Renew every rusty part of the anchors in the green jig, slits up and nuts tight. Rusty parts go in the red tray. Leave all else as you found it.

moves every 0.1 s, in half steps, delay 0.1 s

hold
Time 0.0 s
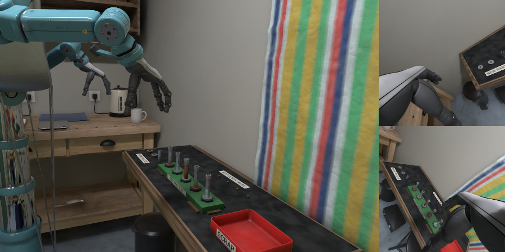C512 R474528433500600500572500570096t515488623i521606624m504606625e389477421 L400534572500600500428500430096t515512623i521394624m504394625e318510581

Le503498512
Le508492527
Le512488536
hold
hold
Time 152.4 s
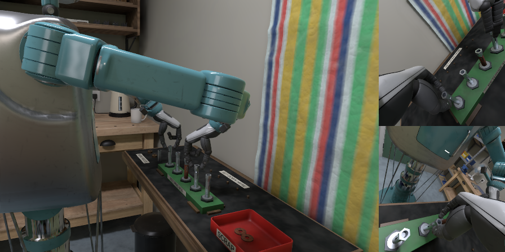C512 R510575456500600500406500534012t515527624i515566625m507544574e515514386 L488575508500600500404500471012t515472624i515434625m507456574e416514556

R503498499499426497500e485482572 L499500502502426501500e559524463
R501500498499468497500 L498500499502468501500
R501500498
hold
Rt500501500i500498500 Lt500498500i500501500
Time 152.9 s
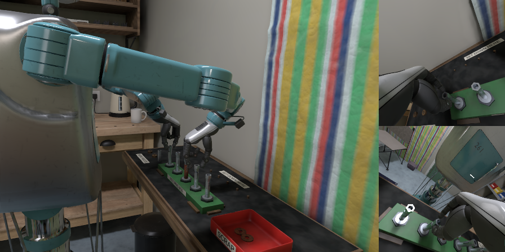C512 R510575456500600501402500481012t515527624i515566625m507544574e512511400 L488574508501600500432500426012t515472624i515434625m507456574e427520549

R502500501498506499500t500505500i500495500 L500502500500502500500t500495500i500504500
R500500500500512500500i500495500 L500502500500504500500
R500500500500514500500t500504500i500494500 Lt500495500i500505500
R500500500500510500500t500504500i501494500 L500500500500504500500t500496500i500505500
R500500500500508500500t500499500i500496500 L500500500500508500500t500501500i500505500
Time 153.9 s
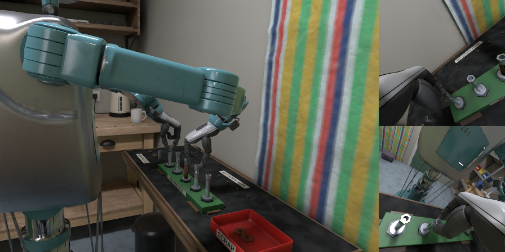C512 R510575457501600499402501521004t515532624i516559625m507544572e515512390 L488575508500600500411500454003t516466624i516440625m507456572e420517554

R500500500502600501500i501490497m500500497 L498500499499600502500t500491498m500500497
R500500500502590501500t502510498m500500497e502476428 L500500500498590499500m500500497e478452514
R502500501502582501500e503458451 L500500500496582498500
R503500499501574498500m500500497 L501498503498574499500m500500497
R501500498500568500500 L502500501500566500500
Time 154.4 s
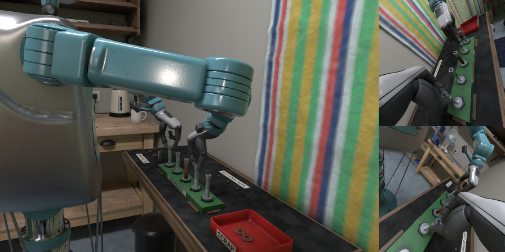C512 R511575457500600499454501589004t515533624i516559625m507544568e516507369 L487575508500600500408500539003t516466624i516440625m507456568e410505559

R500500500502564501500e501466487 L503500499500564500500
R498502499502564501500m500500497 L501500498500564500500t500491497m500500497e519520493
R498502499500564500500 L501500498498566499500e520538489
R500502500500566500500 L499498497498566499500
R502500501502576501500 L499500497500576500500m500499499
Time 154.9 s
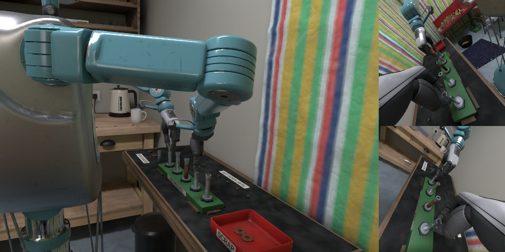C512 R510575456500600499517501599004t515533624i516559625m507544564e516503365 L488575508500600500451500587003t516466624i516439625m507456564e417507557

R504500500502594501500 L498500499500592500500
R504502500500606500500e498550548 L498500499500604500500
R502500501501610498500 L500500500500608500500
R500500500501610498500e493540589 L500500500500608500500e586500442
R500502500500610500500 L500500500502608501500e580488440
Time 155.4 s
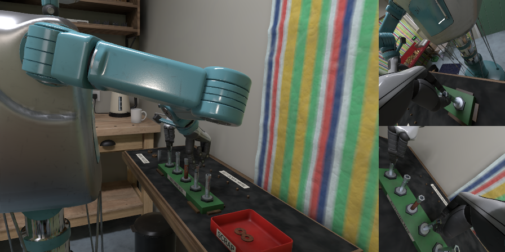C512 R511575456499600500582501557004t515533624i516559625m507544563e515514374 L487575508500600499527501596003t516466624i516439625m507455563e432511549

R498500499498584499500 L500500500503584499500
R498500499498542499500 L499500502503542499500
hold
L499500502502502501500
hold
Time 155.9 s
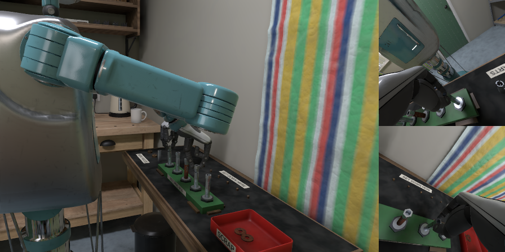C512 R511575456500600500600500503004t515533624i516559625m507544563e513520388 L487575508500600499575500566003t516466624i516439625m507455563e444510540

hold
Rt501505499i501495499 L500500500500498500500t500496499i501505499
R500500500500498500500t499500500i500499500 Lt501500500i500501500
R500500500500494500500t500499500i500501500 L500500500500494500500t500501500i500499500
R500500500500484500500t500498500i500501500 L500500500500484500500t500502500i500499500
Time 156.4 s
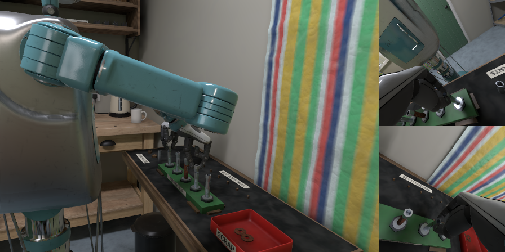C512 R511575456500600500600500504005t514532624i516560626m507544563e513520388 L487575508500600499574501567005t516467624i515438625m507455563e444510540

R500502500500450500500t501498500i500502500e511476457 L500500500500448500500t500502500i500498500e467496529
R502502501500414500500t500497500i499503500 L500500500500414500500t500503500i500497500
R500500500500394500500t500496500i499505500m500500502 L500498500500396500500
R498500499500390500500t500497500m500499507e508458416 L500500500500392500500i500499500e418494555
R498500499499390502500t500499500 L500500500500392500500m500500501
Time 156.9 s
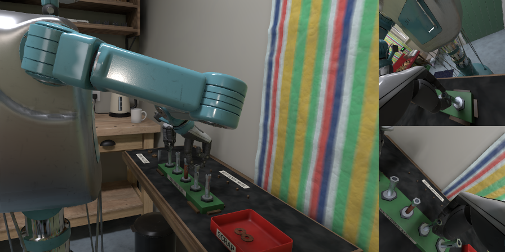C512 R511575457500600499577501563011t515528624i515564626m507544565e516511371 L488575508500600500519500598010t516470624i515435625m507455563e429509551

R500500500499394502500m499500503e504444458 L500500500498396499500t500501500m500501503
R500498500502412501500m499500502e505438485 L500498500499412497500t500502500m500501506
R502496501502430501500m500499503 L502498501499432497500i500499500m499500505e461472518
R502498501500440500500 L500500500500440500500m499500504
R502498501500442500500m500500502 L499500502500442500500
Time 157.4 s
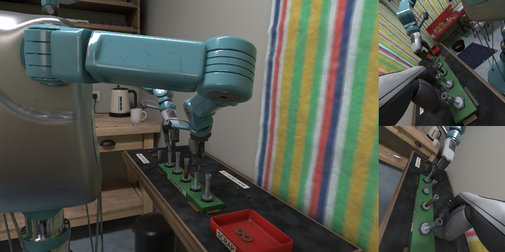C512 R510575456500600499507501600012t515527624i515566626m506542571e517497367 L488575508500600501443500582012t515472624i516435625m506456568e415503558

R502500501500444500500m500501502e501510507 L498500499498444499500m500500502
R499500502500442500500e500550500 L500500500498444499500m500500502e478510505
R498502499499442502500e497566503 L501500498499444502500m500500502e479532503
R498500499500436500500 L500500500499436502500m500500502
R497500501500424500500 L501500503500424500500m500500502
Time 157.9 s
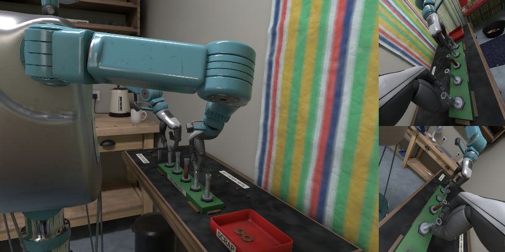C512 R511575456500600499456501590012t515527624i515566626m507543574e516506370 L487575508499600500410499543012t515472624i516434625m506456571e410507559

R497500501500414500500 L501500503501414498500m500500502
R498500499500404500500 L504500502501404498500m500500502
R501500498500396500500 L504500502501398498500
R500500500498392499500e487500606 L502498501501394498500e574540459
R498500499498398499500 L500498500502400501500
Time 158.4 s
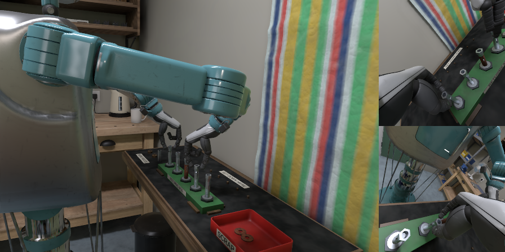C512 R510575456500600500407500536012t515527624i515566626m507543574e515511385 L488575508500600500405500470012t515472624i516434625m506456574e415515556

R500500500498434499500 L500500500502436501500
L498502499502474501500
R501500498499496497500
hold
hold
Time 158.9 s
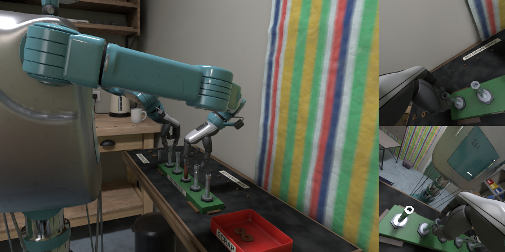C512 R510575457500600500401500487012t515527624i515566626m507543574e512511399 L488575508501600500430501429012t515472624i516434625m506456574e426521549

R502500501500502500500t501503500i501495500 Lt500498500i500502500
Rt501506500i501493500 L500500500500498500500t500496500i500504500
R500500500500504500500i501493500 L500500500500500500500i500504500
R500502500500506500500t500505500i501493500 L500500500500504500500t500496500i500505500
R500502500500508500500t500501500i500497499 L500500500500508500500t499496500i500505500
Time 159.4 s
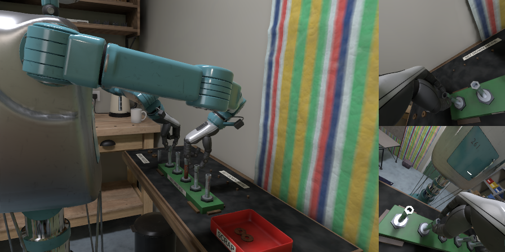C512 R510575456500600500401500490005t515531625i516560626m507543574e513511399 L488575508500600501430501429007t516469624i516437625m506456574e426521549

R500500500500518500500t500505499i501494498 L500500500500518500500i500505500
R500500500501552498500t501509497i501491496m500500497e512498449 L500502500499552502500t500499499i500502499e463474527
R502502501501586498500t501512496i501489496 L500502500499586502500t501495498i501506498m500500499
R501500498500604500500m500500497e515496399 L500500500500604500500t501490497i502509497m500500497
R500500500502606501500i502489497m500500497 L499500497498606499500
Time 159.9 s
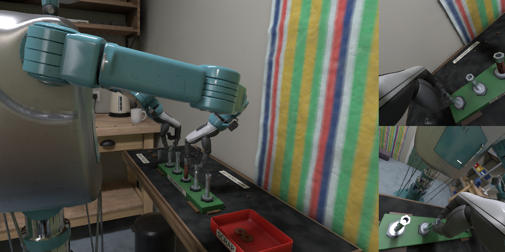C512 R510575457501600500403501526004t515532624i516558625m507543572e515511389 L488575508499600501409500459005t516468624i516440625m506456574e419516554

R502500501502598501500t502511497m500500497e504484414 L498500499498598499500t500490497i501510497m500500497
R502500501502590501500m500500497 L500500500498590499500m500500497e485450513
R503500499502580501500e502458452 L502500501498580499500m500500497
R501500498502570501500m500500497 L502500501498568499500i502510497m500500497
R501500498500564500500 L502500501500562500500
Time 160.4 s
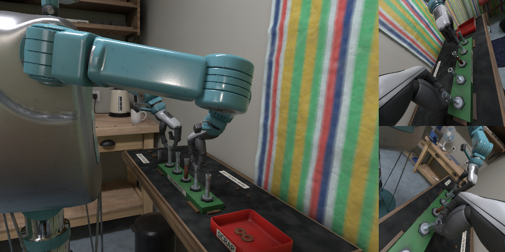C512 R511575457500600499457501590003t514532624i516558626m507543568e516505369 L488575508500600500409500542003t516467624i516440625m506456569e410505559

R500500500500560500500e502464496 L500500500500560500500m500500497
R500500500502560501500t503511497m500501497 L500500500500560500500e516520494
R498500499502562501500 L499500497500562500500e518540490
R500500500500564500500 L499500497500564500500m500500497
R502502501500572500500 L498500499500574500500
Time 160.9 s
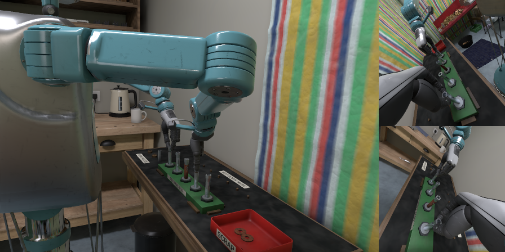C512 R510575456500600499517501598004t515532624i516558626m507544563e516502366 L488575508500600500450500587003t516466624i516440626m507456566e416508557

R504502502500590500500 L498500499500590500500
R502500501503604499500e498546548 L500500500500602500500
R502500501503608499500 L500500500500606500500
R500500500500608500500 L500500500500608500500e585498444
R500500500500608500500 L498500499502608501500
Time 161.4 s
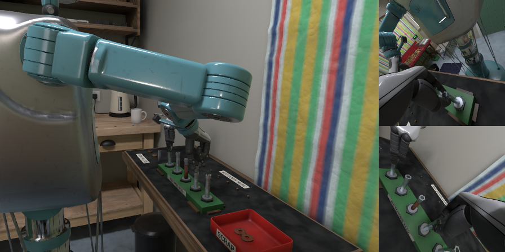C512 R511575457499600500581500559004t515532624i516558626m507545563e516512374 L488575508500600499525501597003t516466624i516440626m507456563e431511549

R498500499498588499500e486530579 L500500500503588499500e563486449
R498500499498548499500 L499500502503546499500
hold
L499500502502502501500
hold
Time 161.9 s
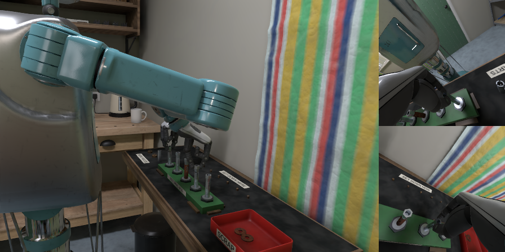C512 R511575456500600500600500502004t515532624i516558626m507545563e513518388 L487575508500600499575501566003t516466624i516440626m507456563e444510540

hold
Rt501506498i500494498 Lt500495499i500506498
R500500500500498500500t500501500i500499500 L500500500500498500500t500499500i500501500
R500500500500494500500t500499500i500501500 L500500500500494500500t500501500i500499500
R500500500500484500500t500499500i500502500 L500500500500482500500t500501500i500498500
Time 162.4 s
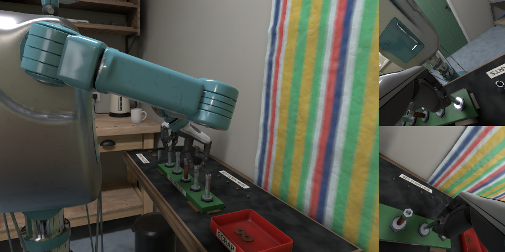C512 R511575456500600500600500504006t515531625i516559626m507545563e513518388 L487575508500600499574501567005t516468624i516439626m507456563e444510540

R500500500500448500500t500498500i500502500 L500500500500448500500t500502500i500498500
R500500500500412500500t500497500i500503500e514466425 L500500500501414498500t500503500i500497500e440500550
R500500500500396500500t500495500i499507500m500499503 L500500500500396500500t500503500i500497500
R500500500500392500500i499505499m500499507e507456417 L500500500500392500500e418492555
R498500499499390502500t500499500m500500505 L500500500500392500500i500498500m500500501
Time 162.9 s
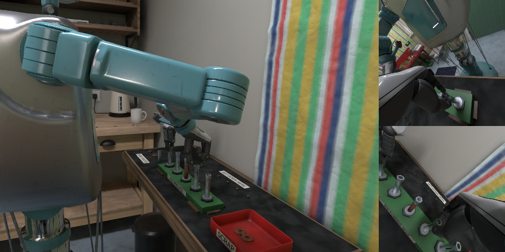C512 R511575457500600499571501570013t515526625i515566626m507543566e516510371 L487575508500600501509499600010t515471624i516435626m507456563e428509551

R500500500499394502500t500501500m500500503 L502498501498396499500m500501506
R500498500502412501500m499500502e503442484 L500498500498414499500t500501500m500500506e438480529
R502498501502432501500 L500500500498432499500i499499500e460468519
R502498501500442500500m500500502 L502500501500442500500m500500502
R502500501500446500500m500500502 L499500502500446500500m500500502
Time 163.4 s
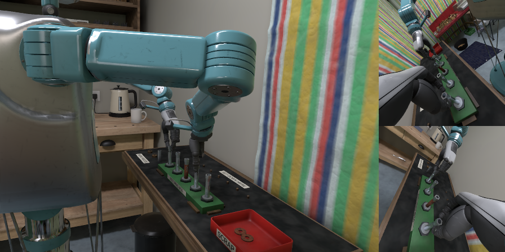C512 R510575456500600499503501600013t515527625i515567625m506543570e517496368 L488575508500600500439499579012t515472624i515434626m507456569e415503558

R502500501500446500500m500500502 L498500499498446499500m500500502
R499500502500446500500m500500502e499536502 L498500499498446499500m500500502e478508505
R497500501500446500500m500500502e498564499 L501500498500446500500m500500502
R499500497500442500500m500500502e497566507 L502500501502442501500m500500502
R499500497500430500500 L502500501500432500500m500500502
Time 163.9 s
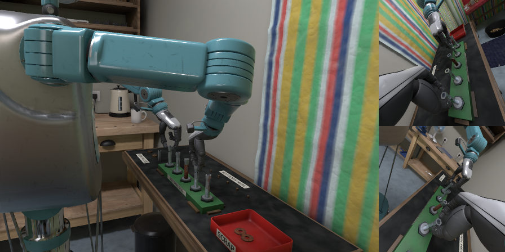C512 R511575457501600499460501592013t515527625i515567625m506543573e517501369 L487575508500600500411500545012t515472624i515433626m507457572e411504559

R498500499500418500500 L501500503500420500500m499500502
R497500501500408500500 L501500503501408498500
R499500502500398500500e495512594 L504498502501398498500
R500500500498392499500 L502498501501392498500
R501500498498392499500 L500500500501392498500e581540453
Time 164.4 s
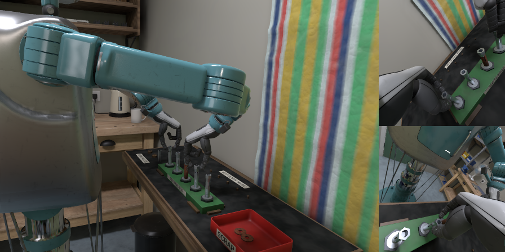C512 R510575457500600500403500524013t515527625i515567625m506543574e515511389 L488575508500600500409500457012t515472624i515433626m506457574e419516554

R501500498498420499500 L500500500500420500500
R501500498499462497500 L500500500502462501500
R501500498499490497500
R500500500
Rt500501500 Li500502499
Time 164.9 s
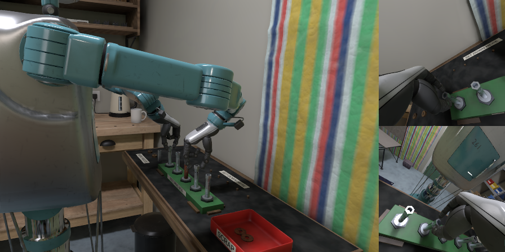C512 R510575456500600500401500487013t515527625i515567625m506543574e513510399 L488575508501600500431501428012t515472624i515433626m506457574e427519549

Rt500506500i500495500 L500500500500500500500t500496500i501506499
R500500500500504500500 L500500500500498500500i500506500
R500500500500506500500t500505500 Lt500496500i500504500
R500500500500506500500t500505500i501495500 L500502500500502500500t500497500i500504500
R500500500500508500500t500505500i501495500 L500502500500506500500t500496500i501505500
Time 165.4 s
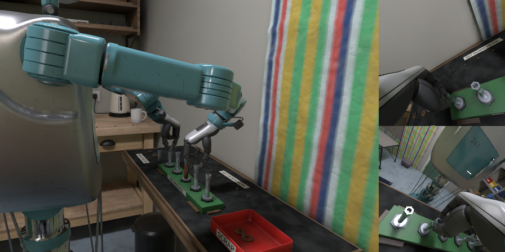C512 R510575456500600500400500491005t515533625i515562626m506543574e513510399 L488575508501600500431501428005t515468624i515439625m506457574e427519549

R500500500500512500500t500501499i500499499 L500500500500510500500t499500500i500501500
R500502500500536500500t500505498i500496498m500500499e509496465 L500500500499536502500t500496499i500504499m500500499
R502502501501574498500t501509497i501492497m500500497 L501502498499576502500t501492497i501508497m501500497
R502500501500598500500t502511496i502490497 L501500498500600500500t501490497i502509497e427460544
R501500498502606501500t502510497m500500497 L498500499500608500500m500500497
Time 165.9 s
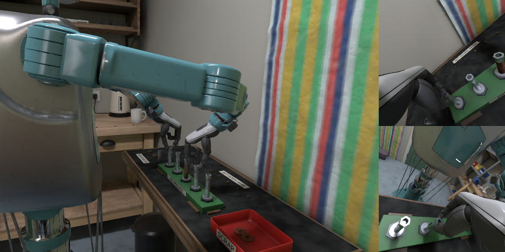C512 R510575457501600499407501538003t514534624i516560625m506543572e516510386 L488575508500600501405500468004t516467624i516441625m507457572e417514555

R501500498502602501500t502510497m500500497e506484408 L498500499498602499500t500490497i501510497m500500497
R502500501502592501500m500500497 L498500499498592499500i501510497m500500497e471452515
R502500501502584501500m500500497e502460452 L498500499497584501500m500500497
R500500500502572501500 L502500501497572501500
R500500500502562501500m500500497 L502500501498562499500m500500497
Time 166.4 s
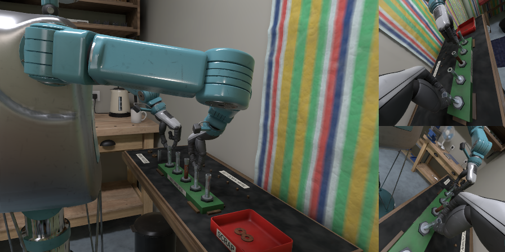C512 R511575457501600499459501591003t515534624i516560625m507543568e517505370 L487575508499600500409499542003t516467624i516441625m507456568e411504559

R500500500500558500500e502452496 L502500501501558498500
R500500500500556500500t503510497m500500497 L500500500500558500500
R498500499499558502500 L500500500500560500500m500499497e517526492
R500500500501560503500 L498500499500562500500
R502500501502564501500m500501499 L499500497500562500500
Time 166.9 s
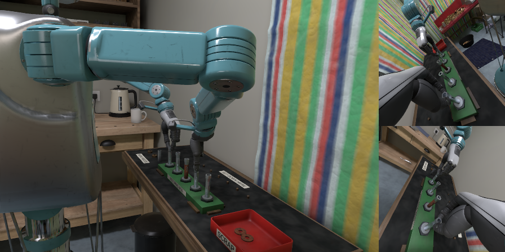C512 R510575456499600499516501599003t515534624i516560625m507543564e517499367 L488575508500600500449500586004t516467624i516441625m507455564e416505557

R502500501501576498500 L499500497500576500500
R502500501501594498500e499548530 L498500499500594500500
R502500501501606498500 L498500499500606500500
R502500501500608500500 L500500500500608500500
R502500501500608500500e492538586 L500500500500608500500e584502441
